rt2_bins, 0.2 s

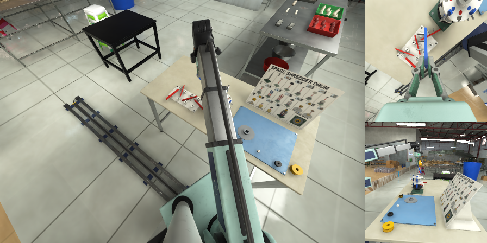R 387 680 296, 10 -2 -100, -37 -93 -2, 7. Base. Camera -10 226 783, 26 42 -87, 85 -53 0

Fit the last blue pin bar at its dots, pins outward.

0 155 108 145 140 154 93 255 128 128 128
